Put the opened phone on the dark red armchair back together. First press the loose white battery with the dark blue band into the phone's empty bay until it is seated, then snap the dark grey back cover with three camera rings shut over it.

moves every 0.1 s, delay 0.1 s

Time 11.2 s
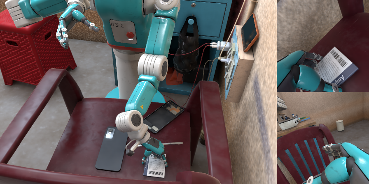C543 R468572374558536427421503439063t510492581i514569582m503570583r492570580l481569568e417580425 L511670352497598480401501515041t510503582i511433583m504471546r493473541l485474537e512623412

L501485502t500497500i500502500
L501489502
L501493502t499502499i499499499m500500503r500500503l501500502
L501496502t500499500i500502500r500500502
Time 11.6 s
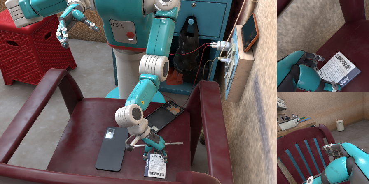C543 R468572374558536427421503439063t510492581i514569582m503570583r492570580l481569568e417580425 L511665352498598479401501515034t510498583i511438584m504471546r493473541l485474537e512624412

Lt500503499i500500499r500500502
Lr500500501
L501500502t500509499i500492499
L502501502
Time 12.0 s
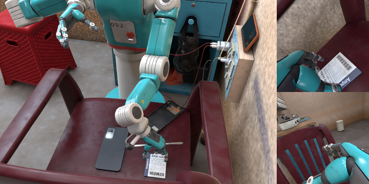C543 R468572374558536427421503439063t510492581i514569582m503570583r492570580l481569568e417580425 L511664352498598479401501515036t510500582i510438583m504471549r493473543l486474539e513624413

L503504502
L503506502
L503508502
L502509502
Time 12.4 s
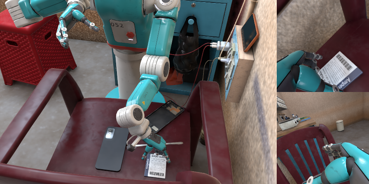C543 R468572374558536427421503439063t510492581i514569582m503570583r492570580l481569568e417580425 L512666352498598480401501515047t510508581i510431582m504471549r493473543l486474539e513625413

L502509502
L501506502
L501504502
L501504502
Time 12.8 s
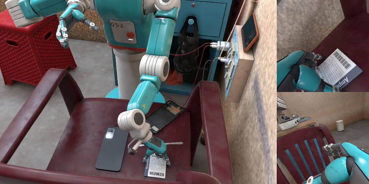C543 R468572374558536427421503439063t510492581i514569582m503570583r492570580l481569568e417580425 L512670352498598479401501515047t510508581i510431582m504471549r493473543l486474539e512624412

L501503502
hold
hold
Lt500496501i500504501
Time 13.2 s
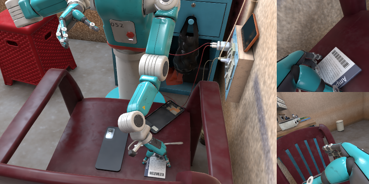C543 R468572374558536427421503439063t510492581i514569582m503570583r492570580l481569568e417580425 L512671352498598479401501515047t510508581i510431582m504471549r493473543l486474539e512623411

Lt500492502i500505502
Li500506502m500500498r500500498l500500499
Lt500491502
Ll500500498
L501500502m500500499r500500499
hold
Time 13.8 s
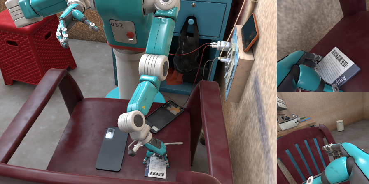C543 R468572374558536427421503439063t510492581i514569582m503570583r492570580l481569568e417580425 L512671352497598479401501515043t510506582i510434583m504471547r493473542l486474538e512623411

hold
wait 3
L501499503
L501497503
L501492502
